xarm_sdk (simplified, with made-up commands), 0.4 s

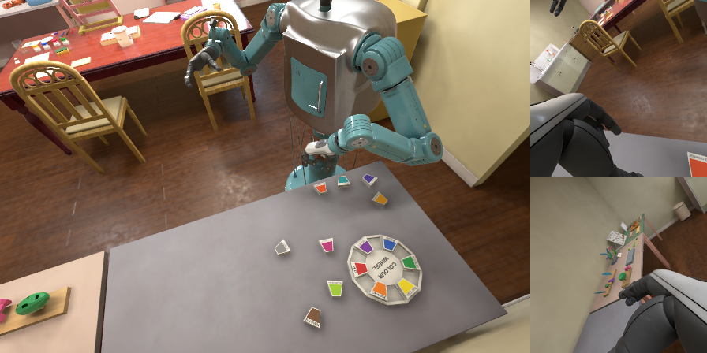R 465 -175 406, 32 94 -14, 92 -34 -20, 96, tips 15 -12 123, 21 106 124, 4 106 125. L 333 270 197, 5 2 -100, -48 88 -1, 39, tips 15 -10 124, 16 -84 125, 6 -44 75. Base. Camera 733 652 867, -29 -54 -79, -80 59 -11
right.set_servo_cartesian([464.9, -174.6, 406.3, -125.1, -76.2, 15.3])
right.set_gripper_position(850)
right.move_thumb(15.0, -12.0, 123.1)
right.move_index(21.2, 105.6, 124.3)
right.move_middle(4.0, 106.3, 125.3)
left.set_servo_cartesian([332.7, 270.5, 196.8, -179.5, 2.9, -151.3])
left.set_gripper_position(346)
left.move_thumb(15.3, -9.6, 124.4)
left.move_index(15.6, -83.6, 125.3)
left.move_middle(6.1, -43.8, 74.5)
base.move(0.0, 0.0, 0.0)

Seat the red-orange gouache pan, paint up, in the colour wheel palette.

right.set_servo_cartesian([464.8, -174.6, 406.3, -125.0, -76.2, 15.3])
left.set_servo_cartesian([309.5, 271.8, 155.1, -180.0, 13.7, -165.7])
left.set_gripper_position(349)
left.move_thumb(15.3, -9.3, 124.4)
left.move_index(15.7, -83.8, 125.3)
left.move_middle(6.1, -43.8, 74.6)
base.move(0.1, 0.0, 0.0)
